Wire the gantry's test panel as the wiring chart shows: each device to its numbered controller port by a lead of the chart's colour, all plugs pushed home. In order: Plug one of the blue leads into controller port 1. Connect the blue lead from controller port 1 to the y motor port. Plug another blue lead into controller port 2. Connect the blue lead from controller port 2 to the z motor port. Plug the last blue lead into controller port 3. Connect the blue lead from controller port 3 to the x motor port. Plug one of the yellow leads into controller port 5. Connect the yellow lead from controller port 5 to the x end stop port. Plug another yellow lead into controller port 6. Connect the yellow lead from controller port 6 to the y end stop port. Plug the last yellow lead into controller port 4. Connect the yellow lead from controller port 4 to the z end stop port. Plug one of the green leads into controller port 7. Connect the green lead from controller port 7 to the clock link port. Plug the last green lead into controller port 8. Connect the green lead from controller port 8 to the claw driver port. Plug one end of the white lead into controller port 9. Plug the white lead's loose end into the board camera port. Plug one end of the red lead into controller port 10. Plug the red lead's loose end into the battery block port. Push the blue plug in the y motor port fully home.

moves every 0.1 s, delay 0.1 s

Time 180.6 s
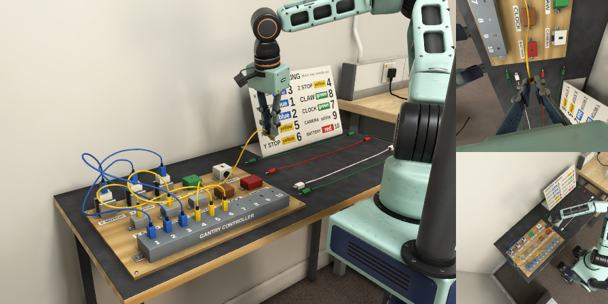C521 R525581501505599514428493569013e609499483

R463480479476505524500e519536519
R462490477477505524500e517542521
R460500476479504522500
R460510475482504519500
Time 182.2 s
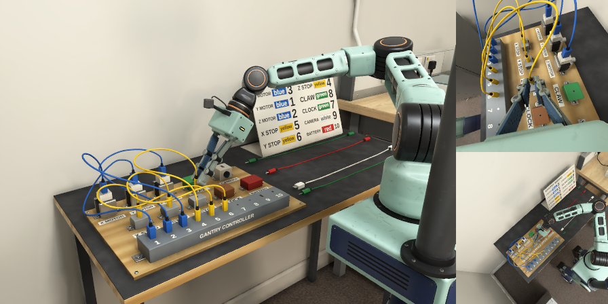C521 R481606474451578462440500580013e603537504

hold
hold
R500503500500500501500e502507501
R500507501500500502500
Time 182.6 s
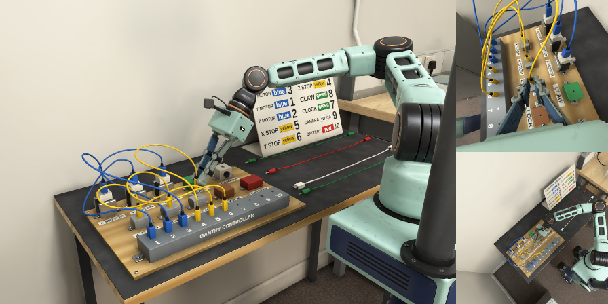C521 R481606474451579463440500580013e603537504

R500507501
R500506500
R500506499
R500506500
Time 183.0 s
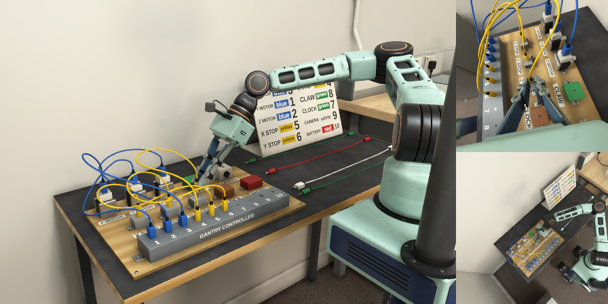C521 R481608475449578462440499580013e604540504

R500506500
hold
hold
hold
R499506500
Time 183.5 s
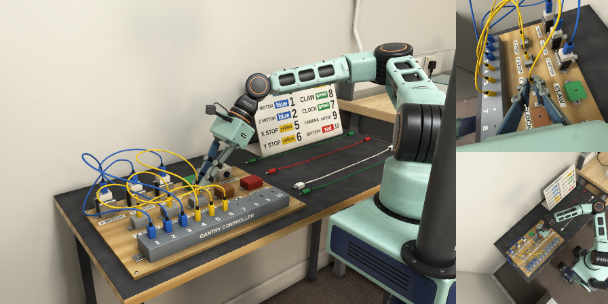C521 R482610475449577462440499580013e604541504

R499509500
R500510500
R500512501
R500512501
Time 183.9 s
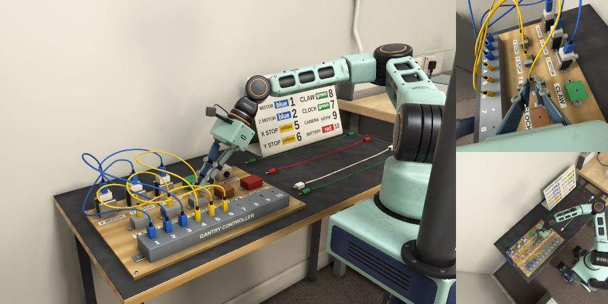C521 R482611474449577462440499580013e604541505

hold
hold
hold
R500504501
R500500500501500498510
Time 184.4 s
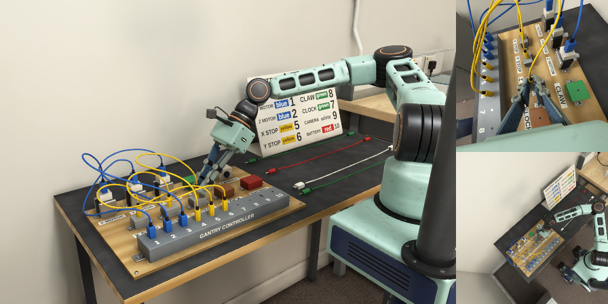C521 R482612474448577462440499580013e604542505

R500500500501500499508
hold
hold
R501498501
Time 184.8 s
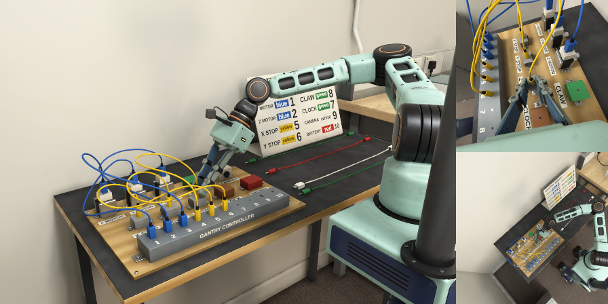C521 R482612474449577462440499580021e604541505

R506490505499501500500
R512481510498502500503
R517473515495505499500e522495494
R518468519492510497500e522493493
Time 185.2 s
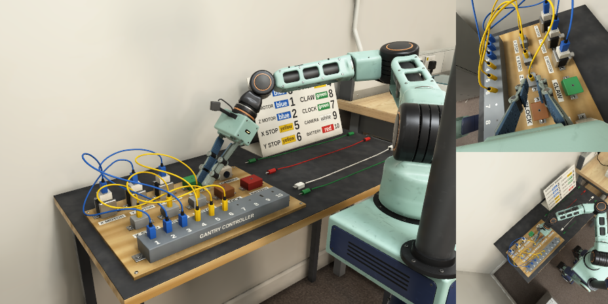C521 R485606477448577462442501581024e608540504

R517466522488517494500e519486491
R515465524483522492500e516482490
R513465525481525491500e513481490
R514464527480527490500
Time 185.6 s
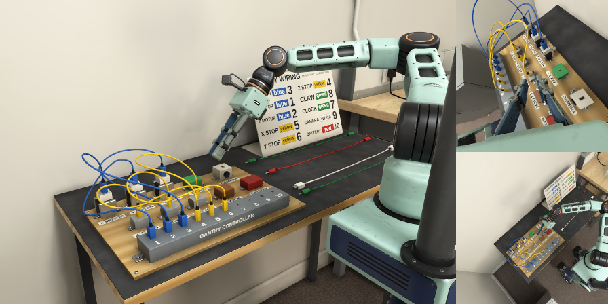C521 R492591488445574461468524592024e617534500

R514465526480526490500
R513466526480527490500
R513470526481527490500
R514474526481527490500e505480488
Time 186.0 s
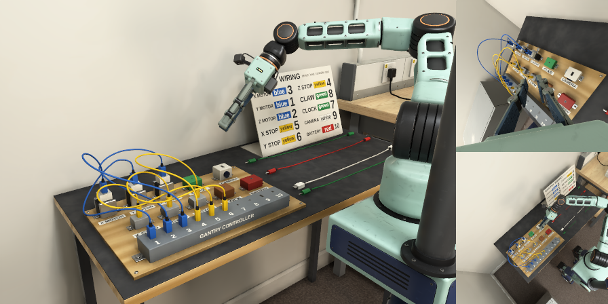C521 R498575500442572463512553584024e621523494

R514482526480527490500
R513490525480527491500
R513499525480527491500
R514507526480527490500
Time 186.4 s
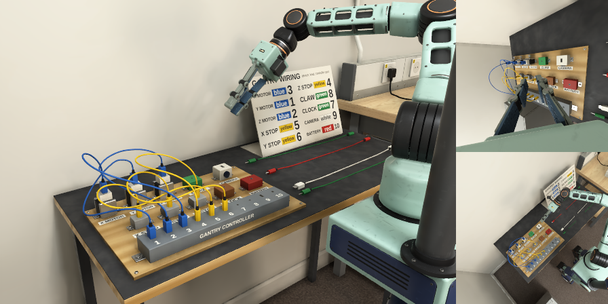C521 R504568511438571466551569552024e623515489

R513516526481527490500
R513522525481527490500e498497499
R514527525481527490500e497501502
R514530526481527490500
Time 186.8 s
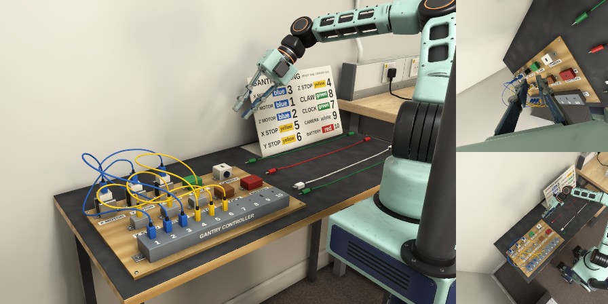C521 R510576522437572471574567504024e622512488

R513531525481527490500
R513531525481527490500
R513531525481528489500
R513530525481528489500
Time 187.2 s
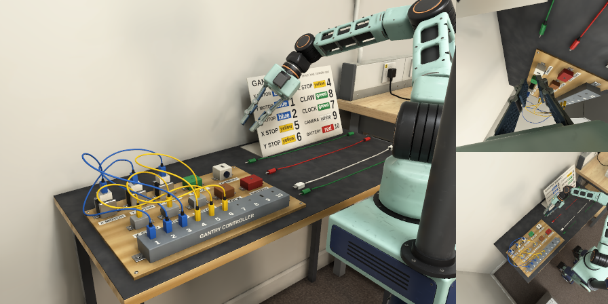C521 R515590534437574475575548455024e618513490

R513530525481528490500e488508509
R513531525481527490500e488513511
R511531522484523491500
R508529517488518493500
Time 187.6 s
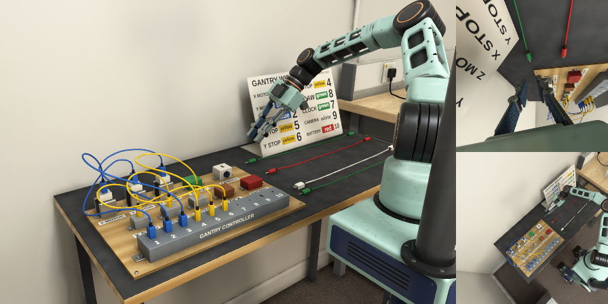C521 R520604545440577477554518418024e612517494

R506526511492512495500
R504520507496507497500
R501511503499504499500
hold
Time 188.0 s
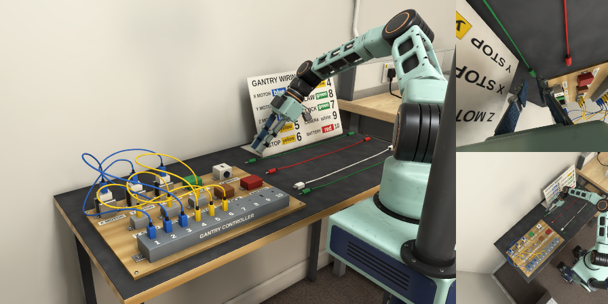C521 R522614550442578478541505409024e608522498

hold
hold
R499506498501497503497
R497512496501494506500
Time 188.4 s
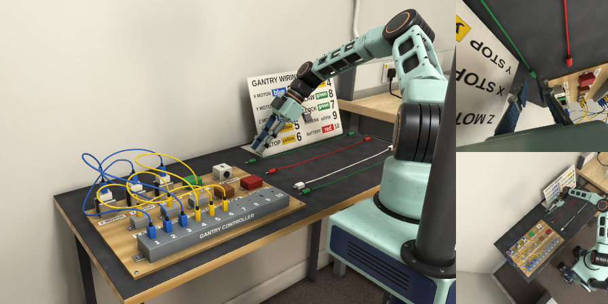C521 R522614549441578479541506409024e609522498

R496514496500495506500
R496512497501497505500
R497510497501498503500
R499509498
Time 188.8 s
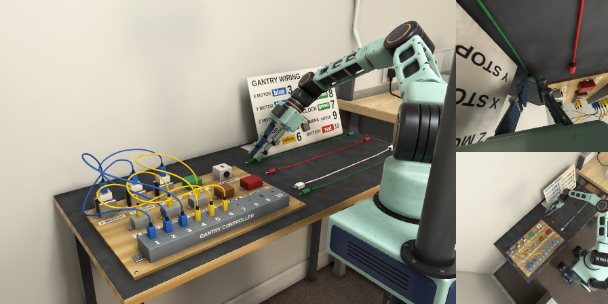C521 R521620548437573475546510412021e611529500

R499505500
hold
hold
R500500500500500500479
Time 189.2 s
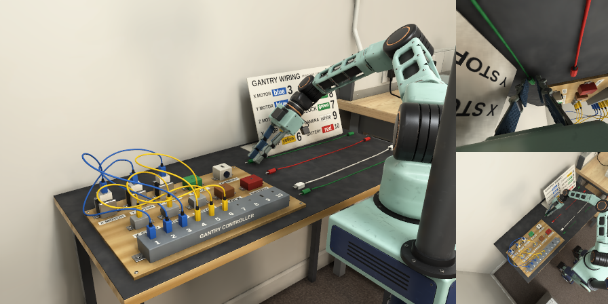C521 R521622547436573475546510412021e611531500

hold
hold
hold
hold
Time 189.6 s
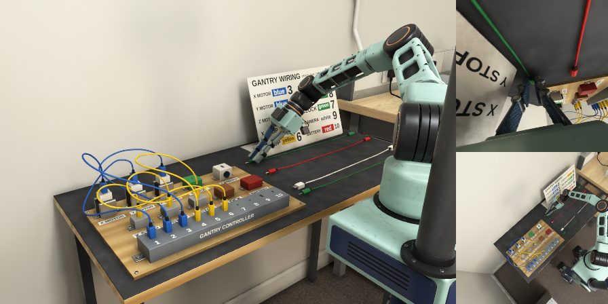C521 R521622547436573475546510412013e611531500

hold
hold
hold
R500486497502497501500
R500471493505493503500e510486492
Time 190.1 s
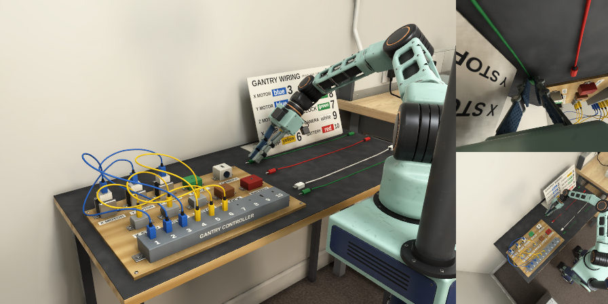C521 R521621547436573475547510412013e611531500

R500463486511488506500
R499466479515483509500
R498473474518479511500
R495483471519476512500
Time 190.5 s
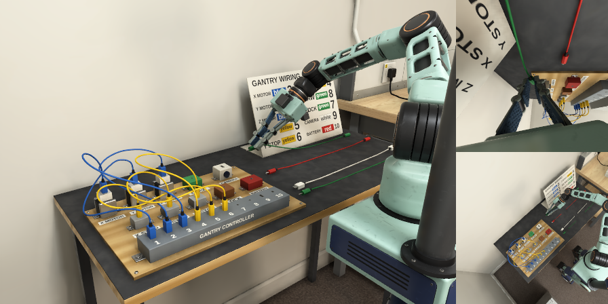C521 R520606540434571475561532428013e618523495

R488491472520475513500
R482496475521475512500e514517501
R475498477521475512500
R473498478521475513500
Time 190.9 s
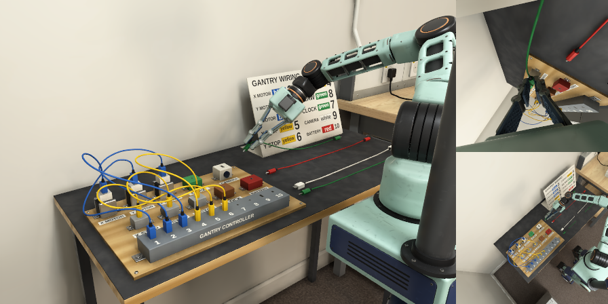C521 R515602528431566472572562468013e626525493

R474497475521475513500
R480496474521476512500
R487496470521476512500
R492496466521475513500
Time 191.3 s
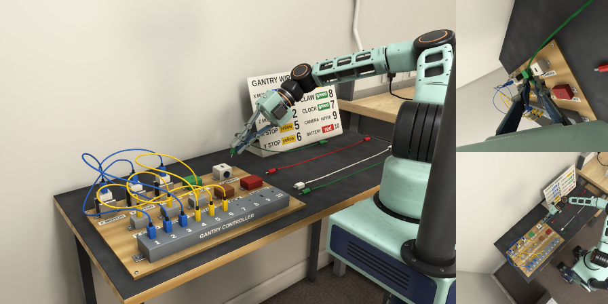C521 R505601517430562466560578518013e626533496

R497496463521475513500e513519498
R499497462521475513500
R501496461521475513500
R501496460521474512500
